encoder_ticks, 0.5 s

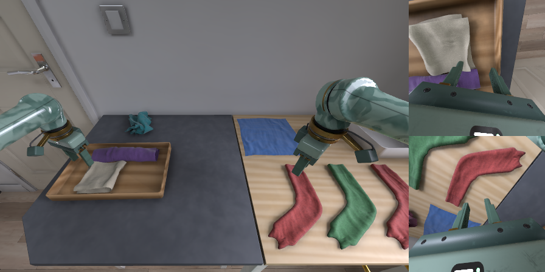R joints 89 57 -73 114 127 -121 57, 473 -267 134, 1 0 -100, -65 76 -1, 35. L joints 77 55 -63 75 111 -111 33, 567 429 52, 0 0 -100, 32 95 0, 60. Torso joints 240. Base. Head 0 42. Camera 193 0 500, 74 0 -67, 0 -100 0
3060,2695,1222,3350,3492,667,2699,35,2920,2676,1327,2902,3310,785,2429,60,240,0,0,2048,2047,2526

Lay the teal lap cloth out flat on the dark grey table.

3060,2695,1222,3350,3492,667,2699,35,2925,2673,1333,2900,3306,785,2402,60,240,0,0,2048,2046,2526
